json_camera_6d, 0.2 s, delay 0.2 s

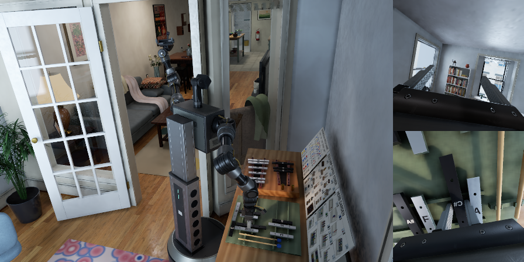R 318 568 1681, 7 91 40, -26 41 -88, 28. L -251 -706 2164, -4 9 -100, -100 8 5, 110. Base. Camera 1241, -6 -91 -40
{"right": {"position": [0.318, 0.568, 1.681], "rotation": [0.964, 0.047, -0.261, -0.257, 0.407, -0.877], "gripper": 0.028}, "left": {"position": [-0.251, -0.706, 2.164], "rotation": [-0.084, -0.993, -0.082, -0.996, 0.080, 0.051], "gripper": 0.110}, "base": [0.000, 0.000, 0.000]}

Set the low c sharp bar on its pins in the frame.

{"right": {"position": [0.318, 0.568, 1.681], "rotation": [0.964, 0.046, -0.261, -0.257, 0.407, -0.876], "gripper": 0.012}, "left": {"position": [-0.251, -0.706, 2.164], "rotation": [-0.084, -0.993, -0.082, -0.995, 0.080, 0.051], "gripper": 0.110}, "base": [0.000, 0.000, 0.000]}
